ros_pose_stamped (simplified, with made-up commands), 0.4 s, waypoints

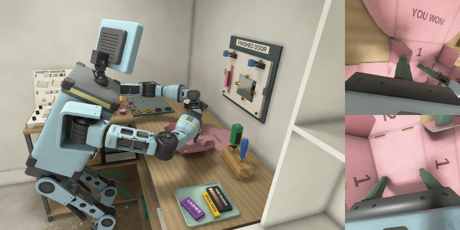R 582 -1 837, -3 36 -93, 100 10 0, 89. L 667 104 869, 3 -34 -94, 1 -94 34, 0. Base. Camera 236 -1100 1549, 20 88 -43, 98 -20 4
right_pose: {position: {x: 0.5820, y: -0.0005, z: 0.8374}, orientation: {x: -0.661, y: -0.728, z: -0.124, w: 0.136}}
right_gripper: {position: 0.0886}
left_pose: {position: {x: 0.6667, y: 0.1035, z: 0.8694}, orientation: {x: 0.984, y: 0.010, z: 0.015, w: 0.175}}
left_gripper: {position: 0.0000}
base: {forward: 0.0000, left: 0.0000, turn_left: 0.000}

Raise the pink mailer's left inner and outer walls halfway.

right_pose: {position: {x: 0.5806, y: 0.0014, z: 0.8257}, orientation: {x: -0.661, y: -0.728, z: -0.120, w: 0.139}}
right_gripper: {position: 0.0891}
left_pose: {position: {x: 0.6390, y: 0.1977, z: 0.8929}, orientation: {x: 0.993, y: -0.056, z: 0.015, w: 0.105}}
base: {forward: -0.0001, left: 0.0000, turn_left: 0.000}
